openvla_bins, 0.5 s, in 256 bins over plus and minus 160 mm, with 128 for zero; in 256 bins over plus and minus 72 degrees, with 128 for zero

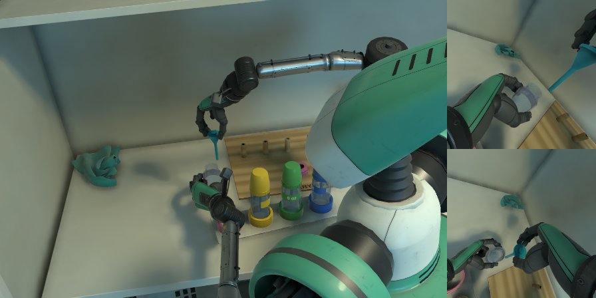R -27 -44 1201, 6 81 58, -82 -29 50, 30, tips 16 25 124, 23 69 125, 6 71 125, -10 42 56, -22 41 51. L -31 91 1291, 27 -26 93, 96 9 -26, 45, tips 15 -17 124, 24 -76 125, 6 -78 125, -10 -40 60, -21 -40 55. Base. Camera 883, -6 -82 -57

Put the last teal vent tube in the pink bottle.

122 133 126 128 127 128 39 128 128 128 128 128 128 128 128 128 128 128 128 128 128 128 128 128 128 128 128 128 80 128 128 128 128 128 128 128 128 128 127 127 126 128 127 125 128 128 128
